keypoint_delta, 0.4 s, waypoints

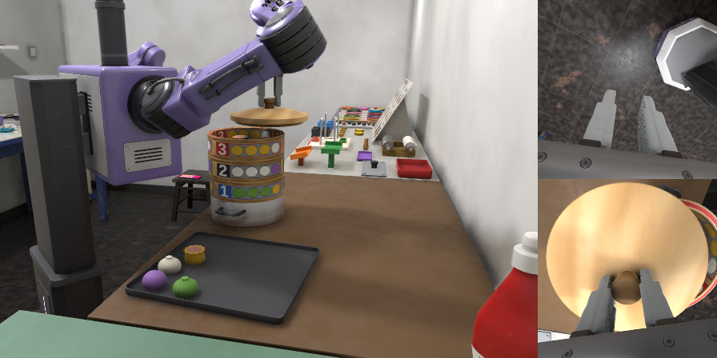R 2 111 1117, 0 100 0, -98 0 -18, 30. L -396 212 1555, 0 100 0, 7 0 -100, 28. Base. Camera 1303, 0 27 96, 100 0 0

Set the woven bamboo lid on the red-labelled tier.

R451510511470500492530499503 B500500500
